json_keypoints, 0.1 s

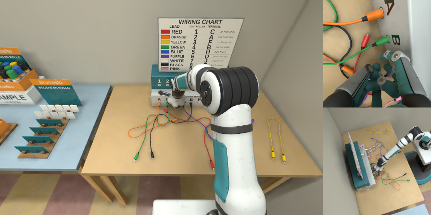R 699 101 884, 31 -1 -95, 27 -96 10, 24, tips 0 24 107, 25 -9 147, 15 21 147, 5 -9 126, 23 9 79. Base. Head 0 45. Camera 24 187 1557, 71 0 -71, 0 -100 0
{"arm": {"points": [662.3, 101.8, 998.6, 693.4, 121.9, 882.3, 705.6, 79.5, 886.7], "thumb": [0.0, 24.2, 107.2], "index": [24.8, -8.6, 146.7], "middle": [15.1, 20.7, 147.1], "ring": [5.1, -9.4, 125.7], "little": [23.0, 9.0, 79.4]}, "base": [0.0, 0.0, 0.000], "head": [0.001, 0.785]}

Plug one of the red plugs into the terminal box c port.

{"arm": {"points": [662.5, 101.8, 998.5, 692.5, 126.0, 881.8, 706.9, 75.4, 887.0], "thumb": [0.0, 28.0, 100.0], "index": [24.7, -8.4, 146.7], "middle": [15.0, 20.7, 147.5], "ring": [11.4, -15.8, 113.9], "little": [20.0, 7.0, 92.5]}, "base": [0.1, 0.0, 0.000]}
